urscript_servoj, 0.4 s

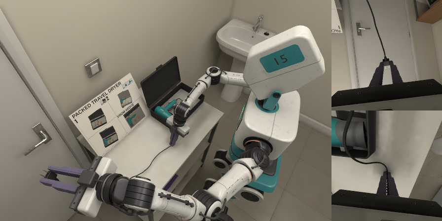R joints 84 -3 -93 79 83 -72 8, 438 147 15, 6 24 -97, -96 28 0, 3. L joints 113 65 -47 52 68 -70 -13, 575 675 556, 95 18 -24, -18 98 0, 23. Torso joints 314. Base. Camera 220 748 1106, 26 -57 -78, -90 -43 2
servoj([1.4668, -0.0455, -1.6171, 1.3709, 1.4463, -1.2648, 0.1420]) # right
rq_move(249) # right
servoj([1.9741, 1.1413, -0.8187, 0.9139, 1.1899, -1.2231, -0.2289]) # left
rq_move(209) # left
set_torso([0.314])
set_base([0.000, 0.000, 0.0000])

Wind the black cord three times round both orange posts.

rq_move(254) # right
rq_move(255) # left
set_base([0.000, 0.000, -0.0002])
